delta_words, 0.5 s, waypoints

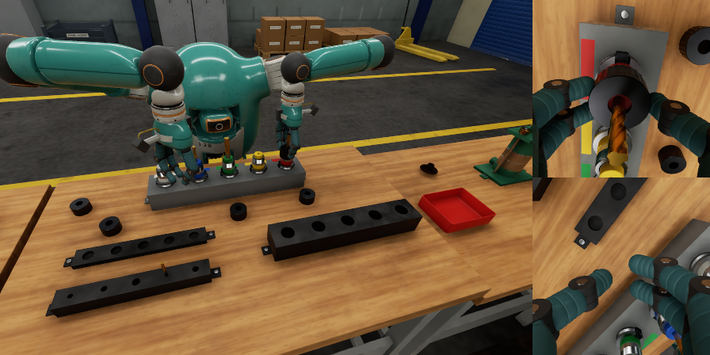R -183 377 459, -5 100 0, -84 -4 54, 13, tips 0 -16 145, 12 14 147, -12 14 147. L 78 427 661, 0 100 -1, 31 -1 -95, 38, tips 0 27 145, 12 -28 146, -12 -27 146. Base. Camera 549, 2 63 78, 100 -3 0

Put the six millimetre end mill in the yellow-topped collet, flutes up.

R left 3 down 20 near 74 ccw 1 tipright 1 open 1t500500500i500500500m500500500 L away 1 cw 60 tipright 1 close 15t500472489i500525492m500522492 B500500500
